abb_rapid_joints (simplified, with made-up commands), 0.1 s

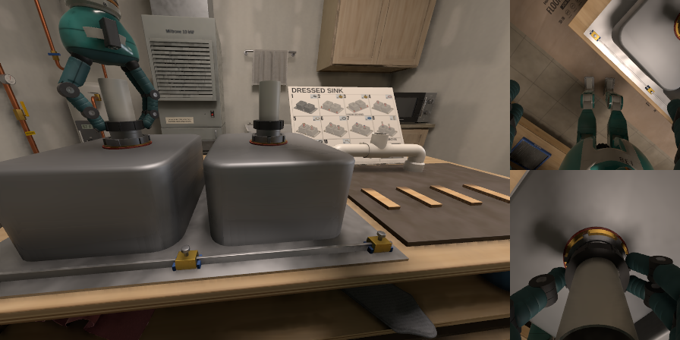R joints 110 49 -82 76 -76 90 -47, 554 -130 172, 0 1 -100, 13 -99 -1, 49, tips 0 -32 145, 12 35 146, -12 33 146. L joints 123 46 -66 77 -68 111 -25, 468 71 349, 0 0 -100, 0 -100 0, 126, tips 0 75 145, 12 -74 147, -12 -74 147. Torso joints 465. Base. Head -46 20. Camera 172 -67 194, 65 -67 -34, -72 -70 0
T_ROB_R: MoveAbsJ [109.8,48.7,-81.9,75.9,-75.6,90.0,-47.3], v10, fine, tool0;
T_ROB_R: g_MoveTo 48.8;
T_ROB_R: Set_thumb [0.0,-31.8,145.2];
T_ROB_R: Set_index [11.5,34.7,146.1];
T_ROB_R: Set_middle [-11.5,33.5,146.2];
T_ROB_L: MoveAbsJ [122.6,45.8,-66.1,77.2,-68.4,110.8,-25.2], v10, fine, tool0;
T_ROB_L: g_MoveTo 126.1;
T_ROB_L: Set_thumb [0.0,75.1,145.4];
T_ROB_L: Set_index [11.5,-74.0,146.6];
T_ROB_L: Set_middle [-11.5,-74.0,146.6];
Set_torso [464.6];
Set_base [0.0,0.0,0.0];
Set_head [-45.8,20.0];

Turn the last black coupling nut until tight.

T_ROB_R: MoveAbsJ [110.7,49.0,-83.8,76.0,-74.1,88.7,-22.9], v80, fine, tool0;
T_ROB_R: g_MoveTo 32.7;
T_ROB_R: Set_thumb [0.0,-11.4,139.2];
T_ROB_R: Set_index [11.5,17.8,143.1];
T_ROB_R: Set_middle [-11.5,17.5,143.3];
T_ROB_L: MoveAbsJ [122.5,45.8,-66.1,77.4,-68.4,110.7,-25.2], v10, fine, tool0;
Set_base [0.1,0.0,0.0];
